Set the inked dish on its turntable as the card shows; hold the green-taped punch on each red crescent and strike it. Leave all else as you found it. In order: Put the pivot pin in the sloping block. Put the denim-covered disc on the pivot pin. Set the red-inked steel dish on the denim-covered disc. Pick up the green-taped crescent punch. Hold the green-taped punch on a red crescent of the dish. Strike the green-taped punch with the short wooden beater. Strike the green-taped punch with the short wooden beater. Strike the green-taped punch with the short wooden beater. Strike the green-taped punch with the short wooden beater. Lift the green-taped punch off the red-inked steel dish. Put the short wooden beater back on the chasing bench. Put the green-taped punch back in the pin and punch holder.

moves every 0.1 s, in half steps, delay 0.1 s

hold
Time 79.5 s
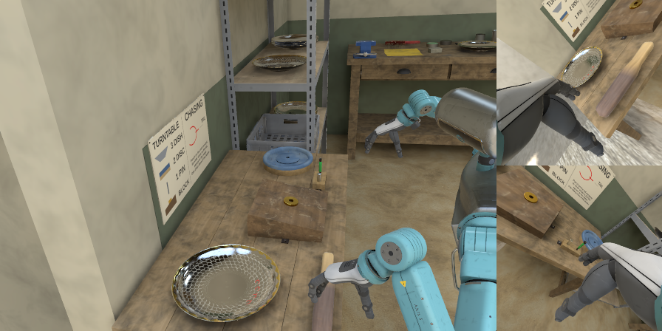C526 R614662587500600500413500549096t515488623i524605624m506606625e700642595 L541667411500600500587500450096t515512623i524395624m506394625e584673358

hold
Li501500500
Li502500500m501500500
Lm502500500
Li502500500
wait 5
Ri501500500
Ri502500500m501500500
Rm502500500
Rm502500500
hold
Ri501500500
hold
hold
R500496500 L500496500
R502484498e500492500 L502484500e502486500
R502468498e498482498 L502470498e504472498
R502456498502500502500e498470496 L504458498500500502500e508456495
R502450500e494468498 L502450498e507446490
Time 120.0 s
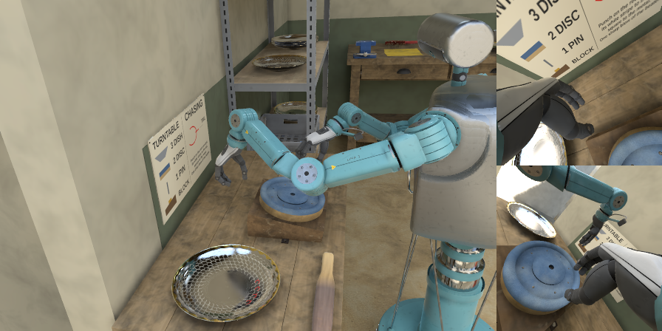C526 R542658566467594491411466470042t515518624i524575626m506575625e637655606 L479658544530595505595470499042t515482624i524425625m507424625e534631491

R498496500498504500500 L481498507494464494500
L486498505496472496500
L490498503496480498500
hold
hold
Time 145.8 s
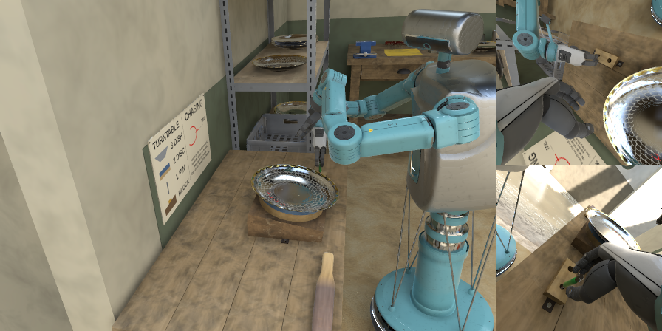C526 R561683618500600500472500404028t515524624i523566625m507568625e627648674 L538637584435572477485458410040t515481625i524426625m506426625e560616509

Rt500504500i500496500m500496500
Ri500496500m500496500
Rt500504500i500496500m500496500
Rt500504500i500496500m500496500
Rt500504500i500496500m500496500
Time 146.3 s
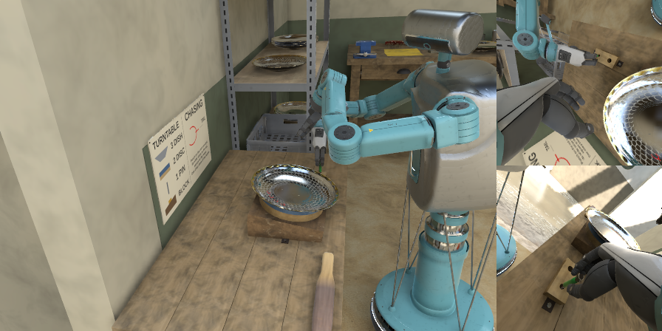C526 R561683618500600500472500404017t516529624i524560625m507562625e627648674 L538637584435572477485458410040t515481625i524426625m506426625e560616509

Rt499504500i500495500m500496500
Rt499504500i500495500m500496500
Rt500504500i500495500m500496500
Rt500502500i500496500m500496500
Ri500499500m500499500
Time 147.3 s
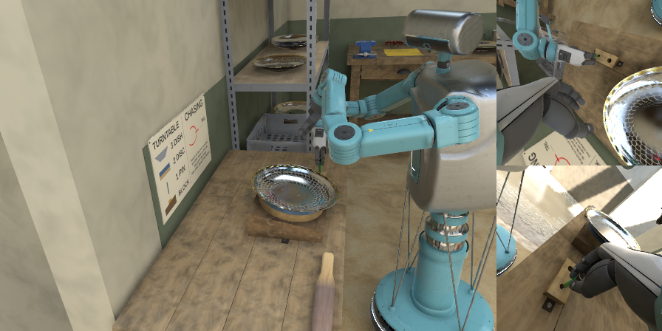C526 R561683618500600500472500404003t515537624i524553625m506556625e627648674 L538637584435572477485458410040t515481625i524426625m506426625e560616509

Rm500493497
hold
hold
R500480500 L500500500500500502500t500494500i500505500m500505500
R500460500 L502502500498502504500
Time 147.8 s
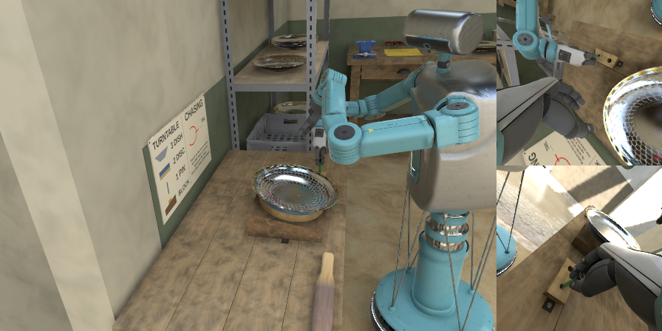C526 R561683618500600500472500404002t515537624i524552625m506556625e627648674 L538637584435572477485458410040t515481625i524426625m506426625e560616509

R500444500 L502502498498504504500t500494500i500505500
R498436498500502498500 L502502500500506506500t501493498i500503499m500503499
R490432495498512494500 L504504500500508506500t500499500i500501500m500501500
R485436489497524488500 L506504498497508508500
R481456487495532484500 L506504498497508508500
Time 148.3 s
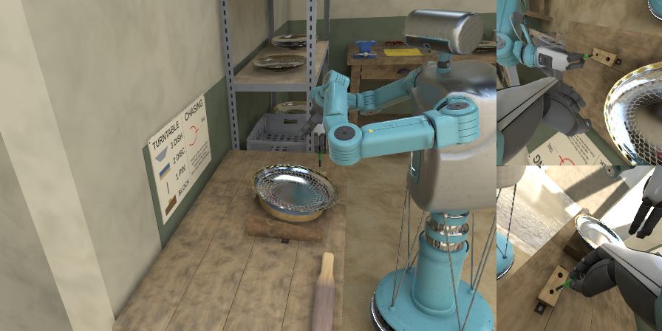C526 R560668617502600499467500406002t515537624i524552625m506556625e623643675 L539638584430569480483456412026t515473624i524432625m506432625e560616508

R479476486495534484500 L504504498497510508500
R479486486495534484500 L504506500497510510500
R479486486495534484500 L506506498497510510500
R479486486495534484500 L506504498497510510500
R479486486495532484500t500512496m499492496 L506504498497510508500
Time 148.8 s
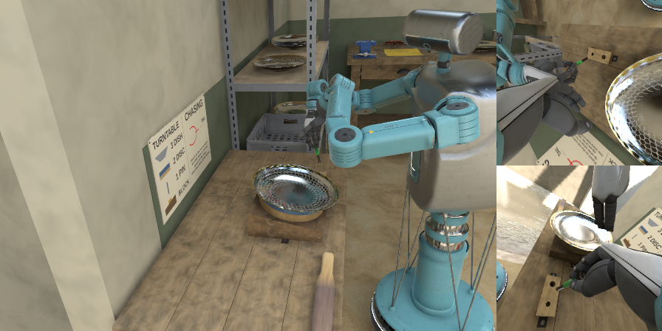C526 R555661613517598492440504420002t515537624i524552625m506556625e617641671 L540638584423562484479453414028t515475625i524431625m506432625e560617506

R481486487495532484500 L506504500497510508500
R481486487495534484500 L506504498497510510500
R479486486495534484500t501510497i499495498m500493497 L506504498497510510500
R479488486495534484500t501507498i499497499 L504506498497510508500
R481486489495534484500 L504506498497508508500
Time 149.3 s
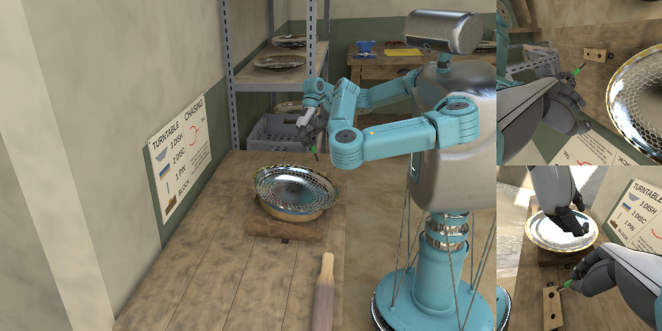C526 R550658609528594481420512442001t514537624i524551625m505556625e612639668 L541639584417555490475449418028t515475625i524431625m506432625e560618504

R481486487495532484500m500494497 L506504498497508510500
R481486487497532486500 L506504500495510510500
R481488487497534484500 L504504500497510510500
R481486489495534484500 L504504498497510510500
R481486489495534484500 L506506498497510510500
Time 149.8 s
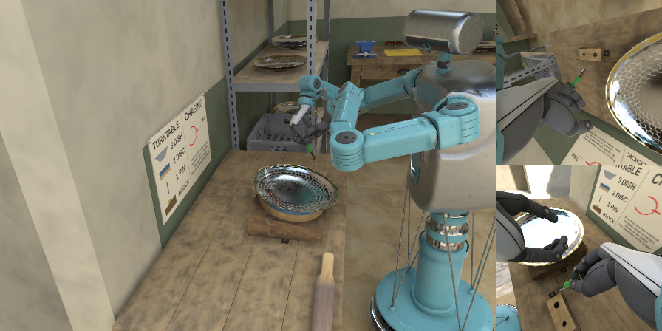C526 R545654605534588468408523468002t515537624i524551625m506556625e607637664 L542640584412547496473444421028t515475625i524431625m506432625e560618502

R481486489495534484500 L506506498497510508500
R483488487495534484500 L504504498497510508500
R483488487495532484500 L504504498497510510500
R483486487495532484500 L504504498497510510500
R481486487495534484500 L504504498497510510500
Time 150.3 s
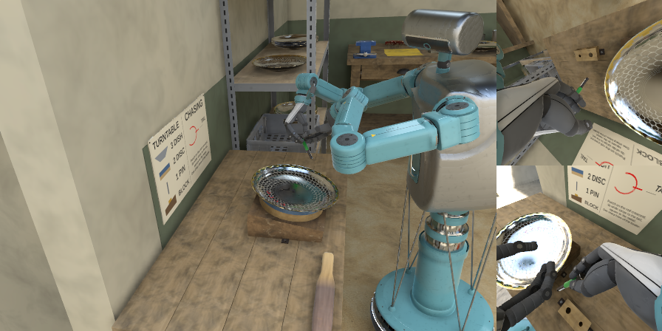C526 R540650601535581453407537495002t514537624i524551625m506556625e603635660 L543641584408540504471440425028t515475625i524431625m506432625e561619500

R483486489497534484500 L504504498497508508500
R483486487495534484500 L506506498497510508500
R483486487495534486500 L506506500497510510500
R483488487495532484500 L504504498497510510500
R483486489495532484500 L504504498497508508500
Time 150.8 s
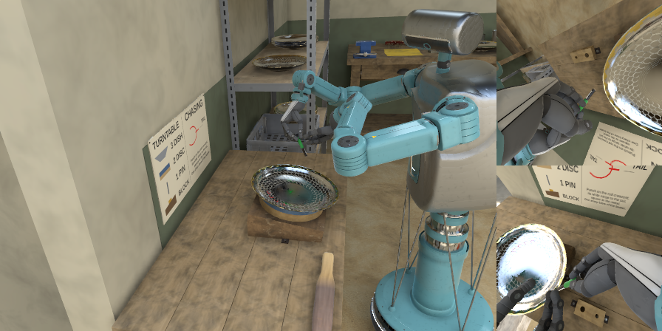C526 R536646597529574440416551521002t514537624i524551625m506556625e599632655 L544642584406532511470436429028t515475625i524431625m506432625e561620497

R483486487495534484500 L504504498497508508500
R483488487497534484500 L504504500497508508500
R485488487497532484500e485476489 L502504500498506506500
R485486487495530486500e488470497 L502502498498504504500
R489490491495526488500e490474497 L502500500500504502500
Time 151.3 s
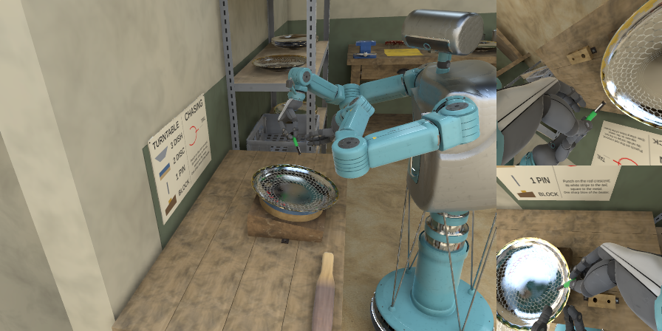C526 R531643594521568429435563541002t515537624i524551625m506556625e595628650 L545643584405526516470432433028t515475625i524431625m506432625e561620496

R493492491497518492500e494480498 L502500500500502502500
R496496496500510496500
R498498500
R500500500500500500500
R500500500
L496502502t500498500i500502500m501502500
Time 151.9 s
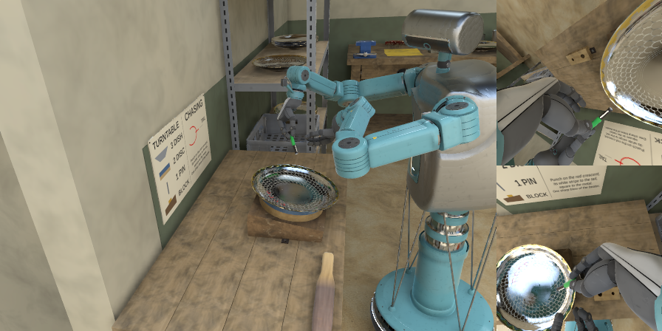C526 R529641592516565426443567548002t515537624i524551625m506556625e594624649 L546643584405525517470432434028t515475625i524431625m506432625e562620495

L481508507498494504500t500495499
L465514512495488508500t500498500i500502500
L455516515493488510500
L453514513493488508500t500501500
L459512509
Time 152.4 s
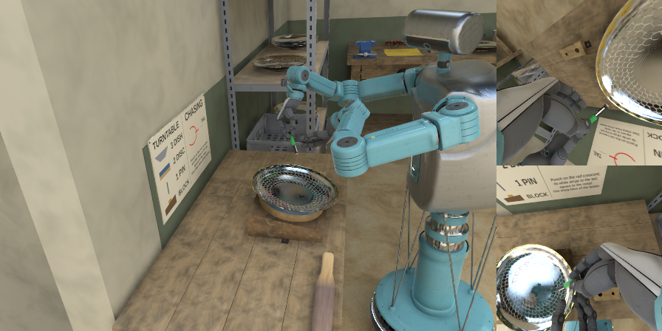C526 R529641592516565426443567547002t515537624i524551625m506556625e594624649 L539645585403521511477429434024t515472624i524433625m507434625e561621499

L468508504
L482504501
hold
hold
hold
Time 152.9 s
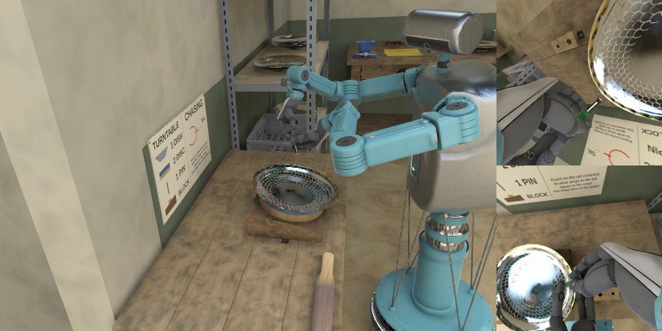C526 R529641592516565426443567547002t515537624i524551625m506556625e594624649 L532647587402520507480427434024t515473624i524434625m507434625e561621500

Rt500508497 L500502500502498502500t500495500i500505500m500505500
hold
L502502500i500505500m500505500
Lt500496500i500505500m500505500
Lt500496500i500505500m500505500
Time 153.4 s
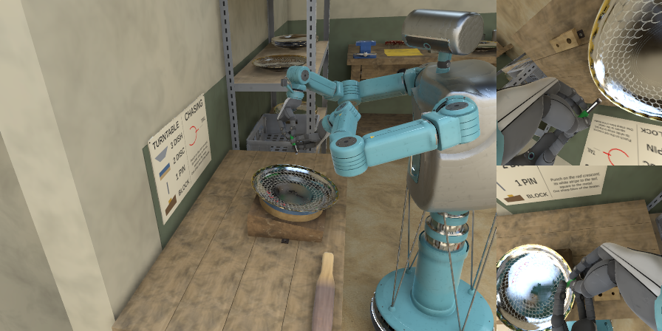C526 R529641592516565426443567547002t514537624i524551625m506556625e594624649 L532647586402519507481428434015t515469624i524439625m507439625e561622500

Lt500501500i500506500m500505500
Li500506500m500505500
Li500506500m499500500
Lt501494499i499502499m499502499
Lt502483495i498505497m499506497
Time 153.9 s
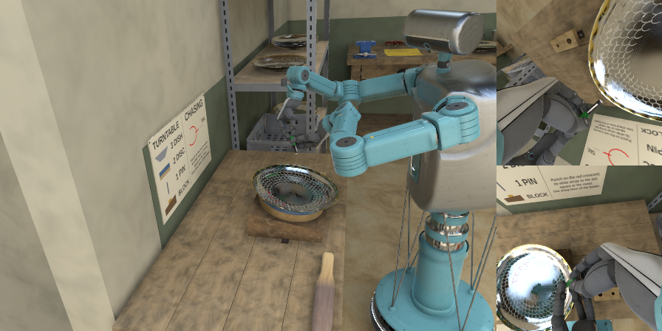C526 R529641592516565426443567547002t514537624i524551625m506556625e594624649 L532647587402519507481428434010t515470625i524446626m506444626e561622500

Lt503474491i497509495m499511495
Lt503473490i497512495m499512494
hold
Lt502476490
Li498513495
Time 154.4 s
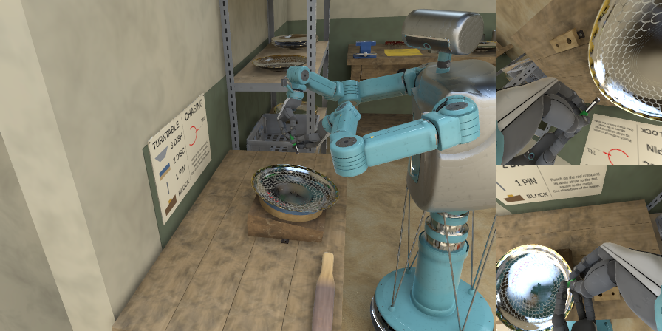C526 R529641592516565426443567547002t514537624i524551625m506556625e594624649 L532647586402519507481428434006t515465624i523445625m506444625e561622500

hold
Lt502482493i498510496m500509495
Lt500493499i498503499m500503499
Lt500501500i499499500m500499500
Li499498500m500499500
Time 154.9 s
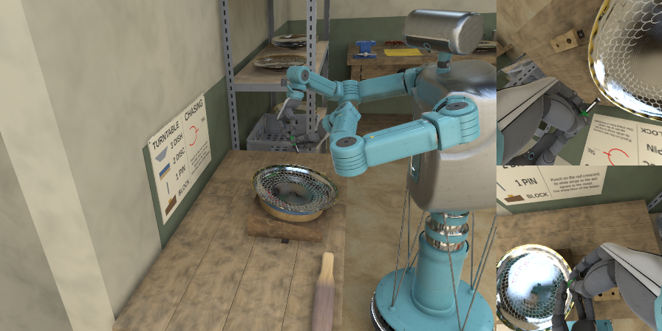C526 R529641592516565426443567547002t514537624i524551625m506556625e594624649 L532647586402519507481428434007t515467624i523445626m506444625e561622500

Lt500501500i500498500m500498500
Lt500501500i500497500m500498500
Lt500505500i500493500m499493500
Lt500506500i500492500m500493500
Lt500504500
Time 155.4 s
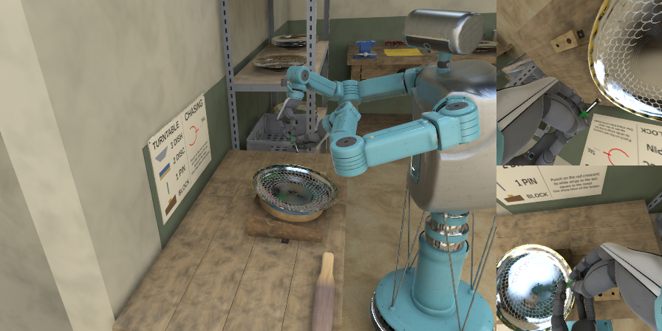C526 R529641592516565426443567547002t514537624i524551625m506556625e594624649 L532647586402519507481428434017t515470624i523439626m505439625e561622500

Lt501500500
Lt500499500m501499500
hold
Li501500500
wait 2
L502500502502496502500t500494500i500506500m500505500
L504500502502492502500
L504500502502492500500i500507500m500505500
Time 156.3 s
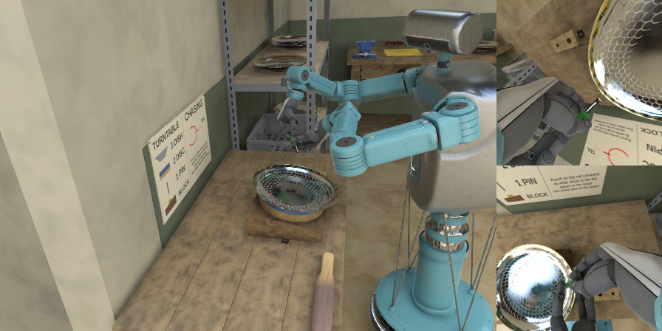C526 R529641592516565426443567547002t514537624i524551625m506556625e594624649 L532647587402518506483428433021t515471625i524436626m507435625e561622501

Lt500500499i500507500m500505500
Li500507500m500505500
Li500507500m500505500
Li499502499m500505500
Lt500500501i499501499m500503500
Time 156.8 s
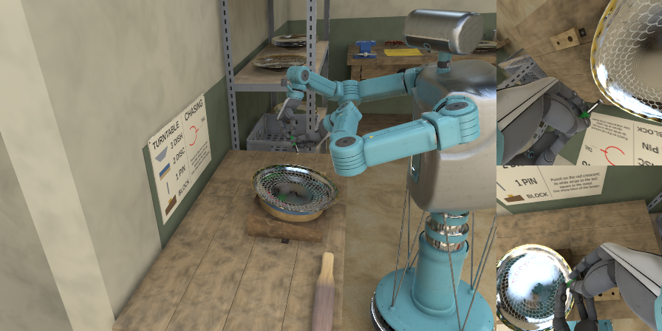C526 R529641592516565426443567547002t514537624i524551625m506556625e594624649 L533647587402518502485428432010t515470624i525445627m507444626e561623502

Lt501491498i498508497m499504498
Lt502480494i498510496m499507496
Lt504472489i497512494m499510493
Li497511495m499509494
Lt504471489i497512495m499511495
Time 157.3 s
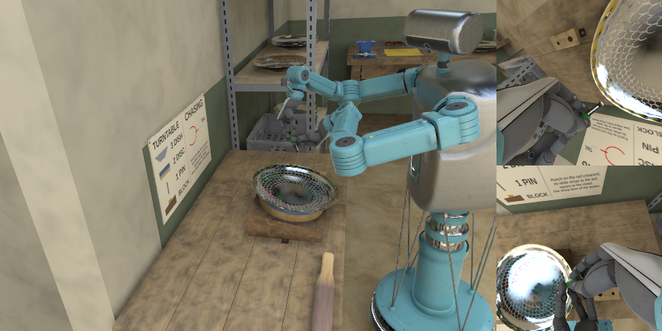C526 R529641592516565426443567547001t514537623i524551625m506556625e594624649 L533647587402518502485428432006t514470624i524450626m506447625e561623502

Lt504472490
hold
hold
hold
hold
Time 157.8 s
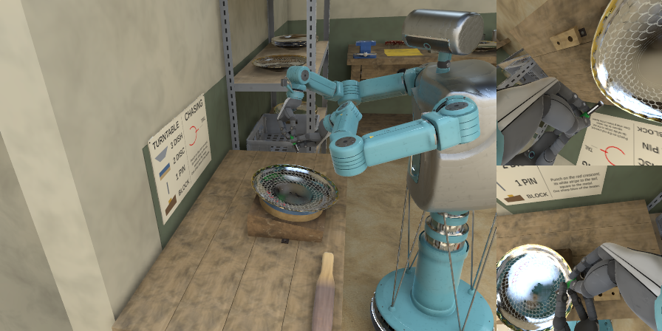C526 R529641592516565426443567547001t514537623i524551625m506557625e594624649 L533647587402518503485428432006t515469624i526449626m506447625e561623502

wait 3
Lt503478492i495511495m499509495
Rt501507498i499496498m500493496 Lt501491498i498504499m500504499
Lt500501500i500499500m500499500
hold
Lt500501500i501498500m500498500
